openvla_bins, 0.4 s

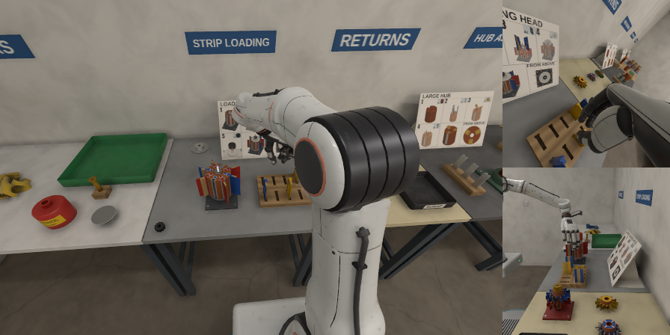R 107 -35 832, 1 71 70, 90 -32 31, 15, tips 21 48 177, 34 85 178, 9 85 177, -14 57 93, -30 55 85. Base. Camera 756, 0 -72 -69

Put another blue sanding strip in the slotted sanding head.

185 124 148 126 167 168 29 128 128 128 128 128 128 128 128 128 128 128 128 128 128 128 128 128 128
